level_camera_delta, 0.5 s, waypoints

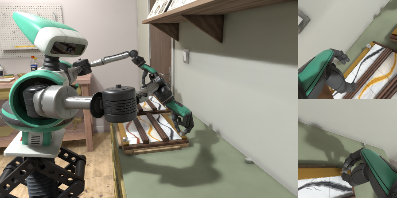R 134 384 946, 0 100 0, 95 0 -31, 14, tips 15 32 124, 23 61 125, 6 61 125, -10 40 62, -21 39 56. L 7 292 1474, 0 100 0, -99 0 11, 65, tips 15 -7 124, 24 -87 125, 6 -87 125, -10 -40 66, -21 -40 59. Base. Camera 463, 0 25 97, 100 2 0

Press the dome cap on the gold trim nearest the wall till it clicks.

R504480498500500501498t500500500i501499500m500500499r500500500l500500500 L500500500500500500501t500499500i500500500m500500500r500500500l500499498 B500500500
